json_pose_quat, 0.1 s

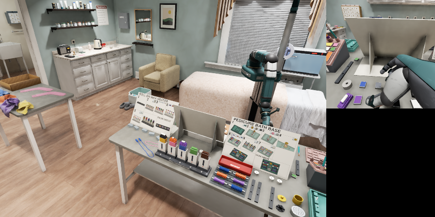R 115 629 123, -42 47 -78, 75 67 0, 46, tips 15 5 124, 15 88 125, 6 44 74. Base. Camera 967 1817 958, -2 -89 -46, -100 1 1
{"arm": {"position": [0.115, 0.629, 0.123], "rotation": [0.305, -0.385, -0.860, -0.136], "gripper": 0.046, "thumb": [0.015, 0.005, 0.124], "index": [0.015, 0.088, 0.125], "middle": [0.006, 0.044, 0.074]}, "base": [0.000, 0.000, 0.000]}

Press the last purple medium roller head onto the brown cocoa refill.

{"arm": {"position": [0.070, 0.657, 0.111], "rotation": [0.315, -0.354, -0.872, -0.128], "thumb": [0.015, 0.006, 0.124], "index": [0.015, 0.089, 0.125], "middle": [0.006, 0.044, 0.073]}}
